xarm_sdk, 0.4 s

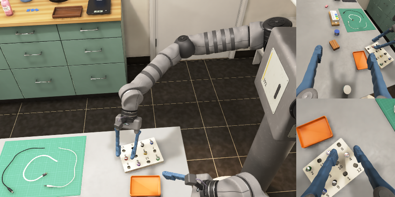R 636 102 57, 10 49 -86, 98 -18 1, 44. L 489 358 223, 80 -21 -57, -25 -97 0, 124. Camera 498 745 1028, 4 -70 -71, -100 -4 -2
right.set_servo_cartesian([636.1, 102.2, 56.7, 179.5, -30.2, 79.7])
right.set_gripper_position(305)
left.set_servo_cartesian([488.6, 358.3, 222.5, 179.9, -55.5, -14.4])
left.set_gripper_position(850)

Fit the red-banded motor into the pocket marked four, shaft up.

right.set_servo_cartesian([604.1, 83.6, 124.9, 179.7, -30.3, 69.5])
right.set_gripper_position(483)
left.set_servo_cartesian([488.6, 358.3, 222.6, 180.0, -55.5, -14.4])
